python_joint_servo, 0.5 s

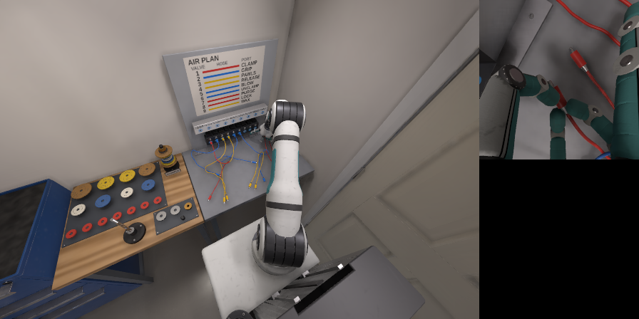R joints 33 54 76 9 27 162, 692 -393 56, 37 -16 -92, -84 36 -40, 14, tips 0 -13 130, 99 -33 141, 10 12 132, -11 12 131, -93 -31 143. Torso joints 738. Base. Camera 12 150 820, 57 -29 -77, -45 -89 0
arm.servo_j([0.581, 0.949, 1.325, 0.159, 0.463, 2.833])
arm.gripper.move(0.014)
arm.move_thumb(0.000, -0.013, 0.130)
arm.move_index(0.099, -0.033, 0.141)
arm.move_middle(0.010, 0.012, 0.132)
arm.move_ring(-0.011, 0.012, 0.131)
arm.move_little(-0.093, -0.031, 0.143)
torso.move(0.738)
base.move(0.000, 0.000, 0.000)

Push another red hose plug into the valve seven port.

arm.servo_j([0.582, 0.922, 1.343, 0.260, 0.498, 2.738])
arm.gripper.move(0.000)
arm.move_thumb(0.000, -0.012, 0.129)
arm.move_index(0.101, -0.033, 0.139)
arm.move_middle(0.007, 0.010, 0.130)
arm.move_ring(-0.008, 0.010, 0.129)
arm.move_little(-0.091, -0.030, 0.144)
